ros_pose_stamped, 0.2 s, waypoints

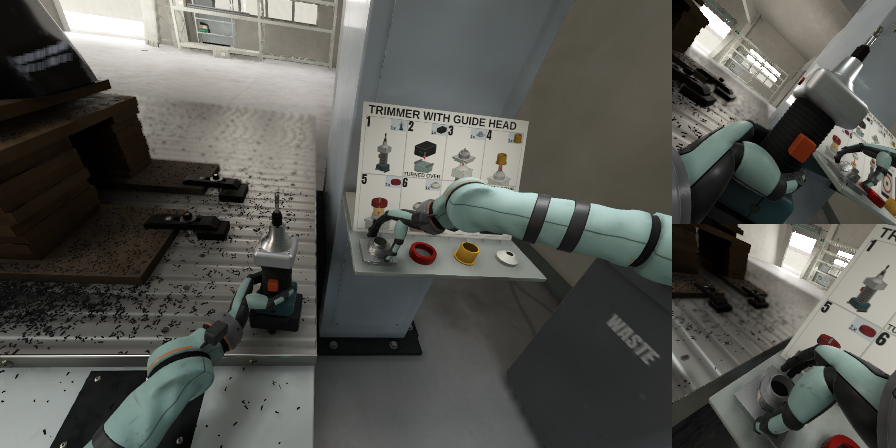R 583 -335 129, 3 37 -93, 100 -7 0, 63, tips 13 1 105, 18 77 105, 3 77 105. L 562 -130 94, 0 -100 -3, -100 0 -7, 23, tips 19 -22 102, 17 -60 104, 3 -55 104. Base. Head -24 20. Camera 243 -40 485, 71 -38 -59, -39 -91 12
right_pose: {position: {x: 0.5827, y: -0.3352, z: 0.1293}, orientation: {x: -0.719, y: -0.668, z: -0.142, w: 0.129}}
right_gripper: {position: 0.0633}
right_thumb: {thumb_x: 0.0126, thumb_y: 0.0014, thumb_z: 0.1045}
right_index: {index_x: 0.0176, index_y: 0.0774, index_z: 0.1052}
right_middle: {middle_x: 0.0034, middle_y: 0.0773, middle_z: 0.1052}
left_pose: {position: {x: 0.5622, y: -0.1296, z: 0.0945}, orientation: {x: 0.489, y: -0.525, z: 0.509, w: 0.475}}
left_gripper: {position: 0.0226}
left_thumb: {thumb_x: 0.0185, thumb_y: -0.0223, thumb_z: 0.1024}
left_index: {index_x: 0.0171, index_y: -0.0596, index_z: 0.1037}
left_middle: {middle_x: 0.0030, middle_y: -0.0554, middle_z: 0.1040}
base: {forward: 0.0000, left: 0.0000, turn_left: 0.000}
head: {pan: -0.419, tilt: 0.349}

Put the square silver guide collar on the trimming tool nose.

right_pose: {position: {x: 0.5823, y: -0.3351, z: 0.1298}, orientation: {x: -0.719, y: -0.668, z: -0.142, w: 0.128}}
right_gripper: {position: 0.0612}
right_thumb: {thumb_x: 0.0126, thumb_y: 0.0034, thumb_z: 0.1045}
right_index: {index_x: 0.0176, index_y: 0.0754, index_z: 0.1052}
right_middle: {middle_x: 0.0034, middle_y: 0.0753, middle_z: 0.1052}
left_pose: {position: {x: 0.5615, y: -0.1296, z: 0.0937}, orientation: {x: 0.488, y: -0.523, z: 0.510, w: 0.478}}
left_gripper: {position: 0.0080}
left_thumb: {thumb_x: 0.0215, thumb_y: -0.0493, thumb_z: 0.0924}
left_index: {index_x: 0.0171, index_y: -0.0416, index_z: 0.0997}
left_middle: {middle_x: 0.0030, middle_y: -0.0494, middle_z: 0.1010}
